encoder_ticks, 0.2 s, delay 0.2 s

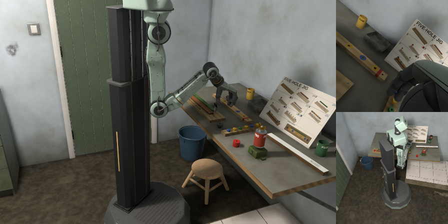R joints -36 -5 140 14 -98 -16, 351 279 165, 1 2 -100, 53 85 2, 53, tips 19 20 149, 31 92 150, 8 93 150, -13 48 79. Torso joints 693. Base. Camera 936 -1196 854, -50 75 -43, 83 56 2
1640,1992,3637,2206,930,1870,53,19,20,149,31,92,150,8,93,150,-13,48,79,693,0,0,2048

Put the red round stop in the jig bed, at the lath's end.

1841,2034,3577,2323,901,1718,54,20,20,149,31,92,150,8,93,150,-13,49,79,693,0,0,2048
